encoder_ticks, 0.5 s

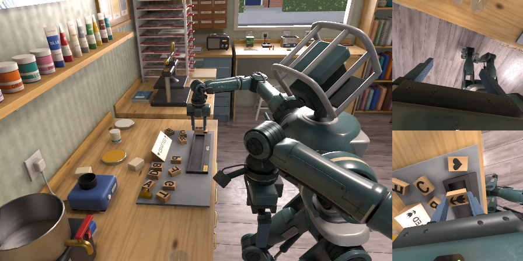R joints 123 81 -119 103 -84 92 -62, 399 -444 80, 0 1 -100, -99 12 0, 44. L joints 4 114 30 125 -50 101 -135, 275 312 243, 0 0 -100, 0 -100 0, 110. Torso joints 332. Base. Camera 398 768 721, 1 -88 -48, -100 0 -2
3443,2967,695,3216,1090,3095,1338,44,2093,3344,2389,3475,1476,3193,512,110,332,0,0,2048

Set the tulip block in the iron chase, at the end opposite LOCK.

3435,2981,694,3220,1080,3087,1312,33,2093,3344,2389,3475,1476,3193,513,110,332,0,0,2048
